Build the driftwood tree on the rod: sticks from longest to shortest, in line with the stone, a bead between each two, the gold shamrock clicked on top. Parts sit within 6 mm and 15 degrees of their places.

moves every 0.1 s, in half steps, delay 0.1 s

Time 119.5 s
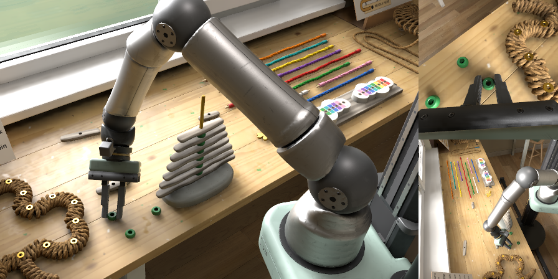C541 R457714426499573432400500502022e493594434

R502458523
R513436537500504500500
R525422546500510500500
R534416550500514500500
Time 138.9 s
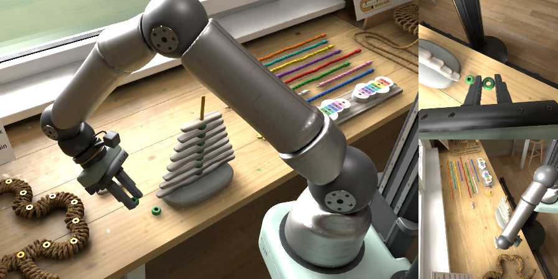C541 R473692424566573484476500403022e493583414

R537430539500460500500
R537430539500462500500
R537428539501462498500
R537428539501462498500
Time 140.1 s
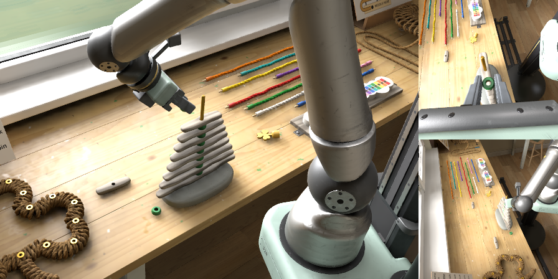C541 R498646450555573540559500419022e537552402

R514474516500484500500
hold
hold
hold
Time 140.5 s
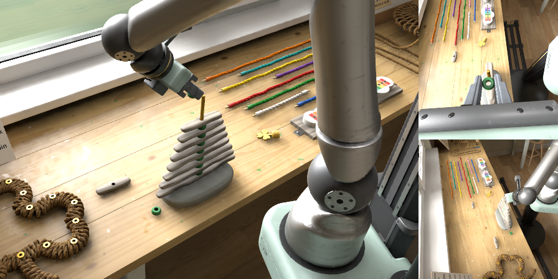C541 R500642452552573544565500424022e542551401

R513502512500500500500
R525502523
R525502523
R518504517
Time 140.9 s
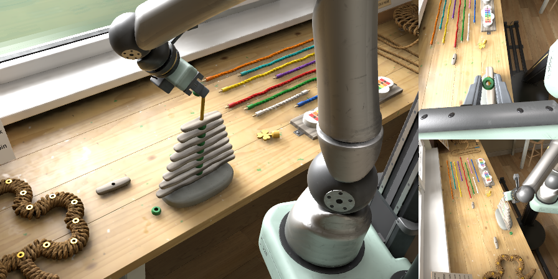C541 R504643456552573544564500424022e543550401

R512506509
R505508503
R500512500
R500516500
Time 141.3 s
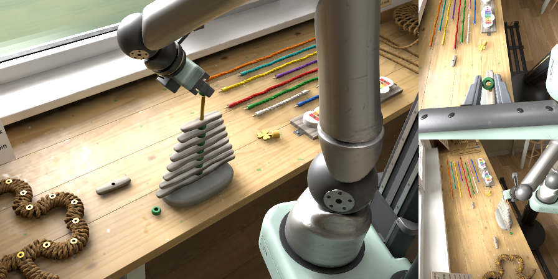C541 R506645457552573544565500424022e543550402

R500522500
R500530500
R500542500
R500552500
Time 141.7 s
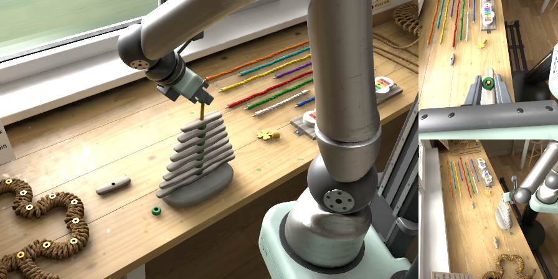C541 R506650457552573544564500424022e541551403

R500550500
R500540500
R500524500
R500512500500500500510
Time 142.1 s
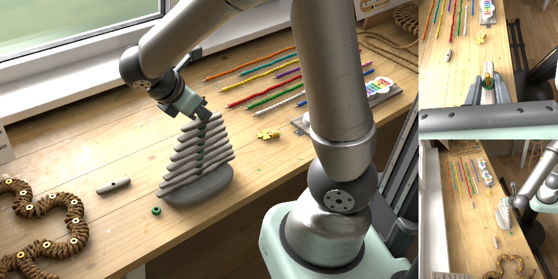C541 R506660457552573544565500424022e534553405

hold
hold
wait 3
R488486491500500500505
R474472481
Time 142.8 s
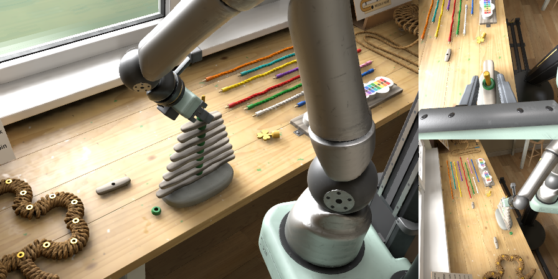C541 R506661457552573544565500424032e533554405

R451474473
R430488469500502500500
R413510471500504500500e439526511
R409528476500504500500
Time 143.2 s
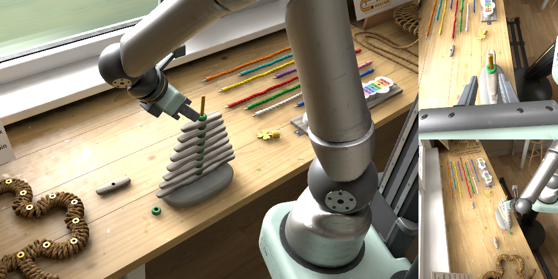C541 R493656451552573544564500423037e526556405

R411548485500504500500
R414564488500504500500
R421574494500504500500
R426582497500504500500
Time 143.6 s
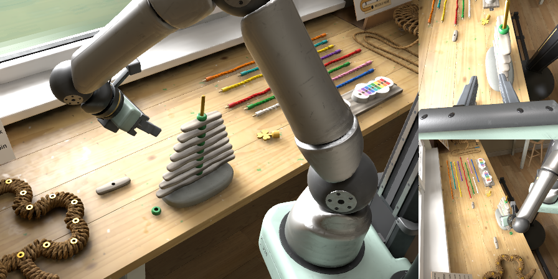C541 R476666448554573542561500421037e511565407

R434588501
R439590505499502502500
R443590506499504502500
R447590507
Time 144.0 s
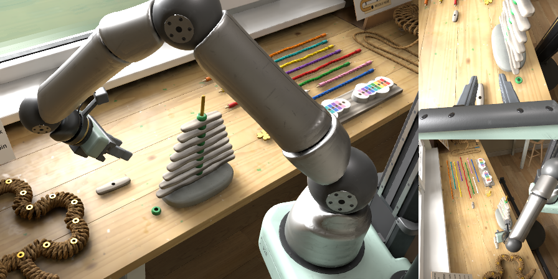C541 R461684448555573540559500419037e494581410

R455580507
R467562506499502502500
R482536504
hold
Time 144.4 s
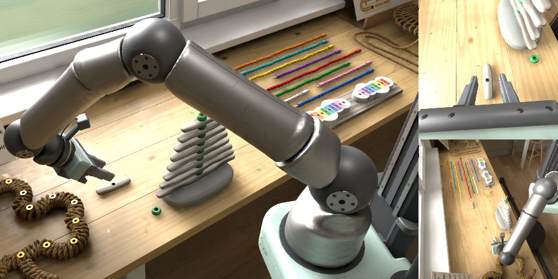C541 R451701449556573539557499418037e483597412

hold
R500500500
R502504501
R511524507
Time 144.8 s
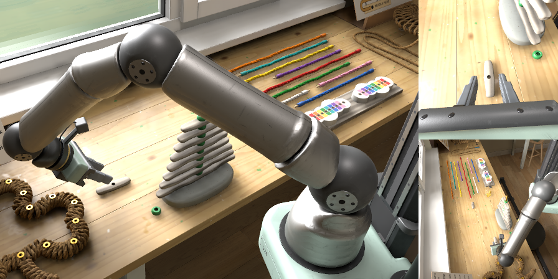C541 R450703449556573539557500418037e482599412

R519544513
R519546515
R517536513
R513526507
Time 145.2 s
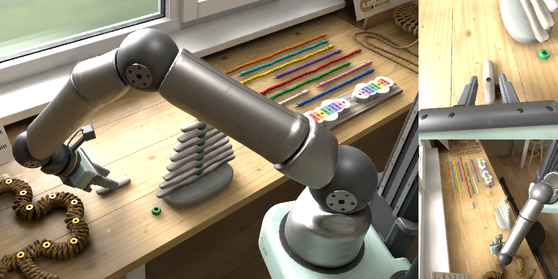C541 R453710451556573539557500418037e481602413

R505514503
R501506502
hold
hold
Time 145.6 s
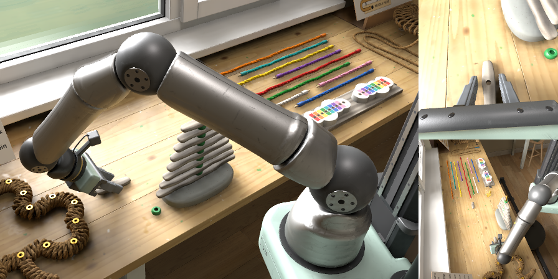C541 R455714452556573539557500418037e480604414

R501500498500500500463
hold
hold
hold
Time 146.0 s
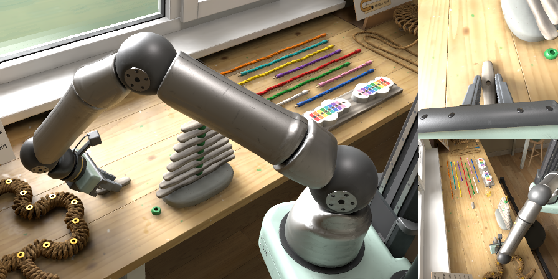C541 R455714452556573539557500418024e480604414

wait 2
R491480496
R484460490e509480498
R494444490e517464498
R513436499500498500500e526450496
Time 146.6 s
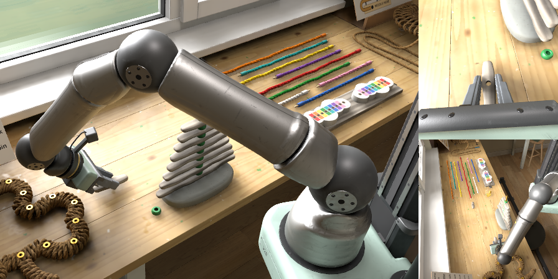C541 R453710451556573539557500418024e481601413

R528428505e536438495
R539422508500498500500e544432497
R546418512501498498500e552428497
R554416514501496498500e559426497
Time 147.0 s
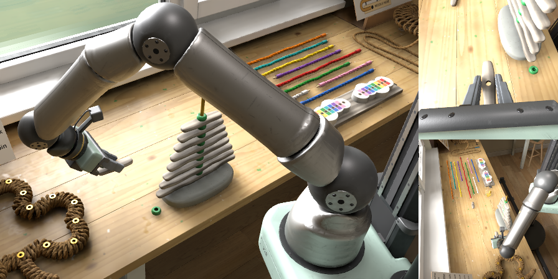C541 R460692452555574540559500419024e492584412

R558416517
R561414518500498500500
R563414519500498500500
R565414519501496498500
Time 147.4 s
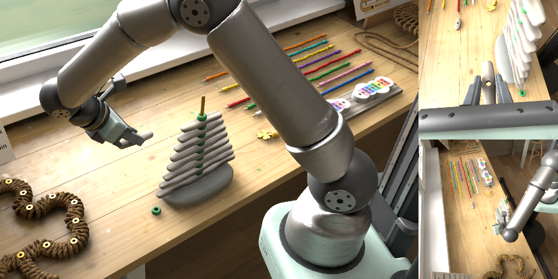C541 R471676455554574541561500421024e504572411

R563416521501496498500
R563418519
R561422518500498500500
R557428519
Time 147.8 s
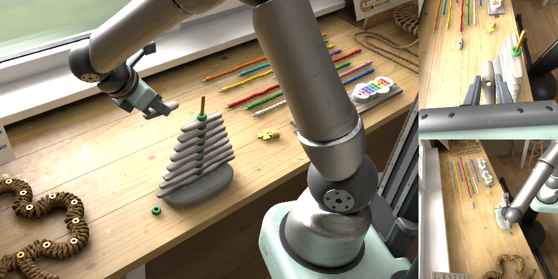C541 R487655460552574543563500422024e526557408

R548440515501498498500
R538454512501498498500
R521474508
hold
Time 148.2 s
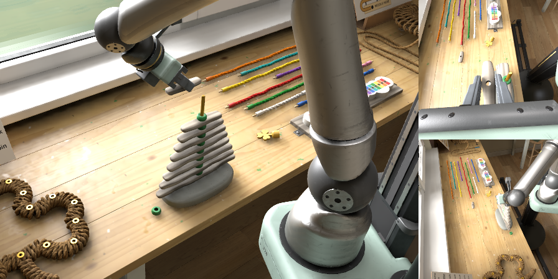C541 R497643463552573544564500423024e536552405

R498500499
R500500500
R505500497
R520500487
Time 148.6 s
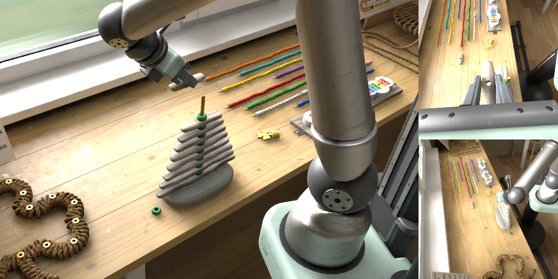C541 R497643463552573544564500423024e536552405

R537502477
R540502473
R530504479
R518506488
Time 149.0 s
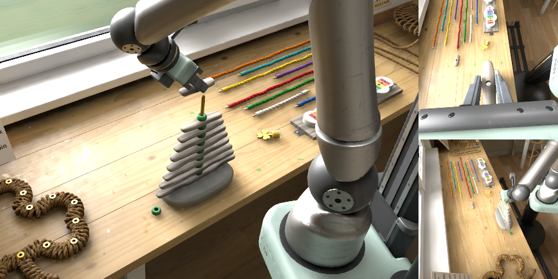C541 R503643459552573544564500424024e542550403

R507508496
R501512498
R500514500
R500518500
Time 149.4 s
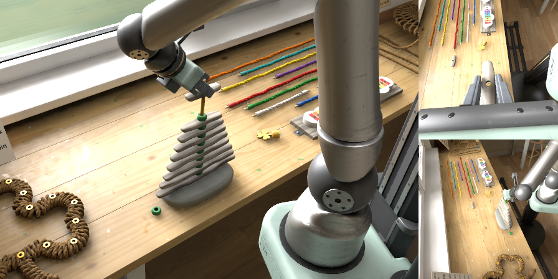C541 R506645457552573544564500423024e543550402

R500524500
R500534500
R500542500
R500540500
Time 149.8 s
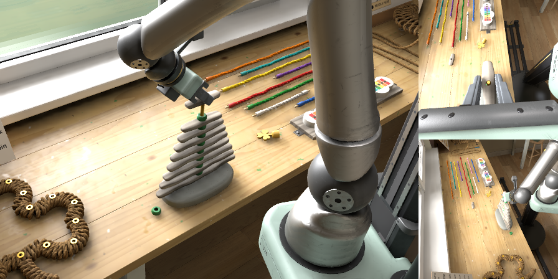C541 R506650457552573544564500423024e540551403

R500532500
R500520500
R500510500500498500513
hold
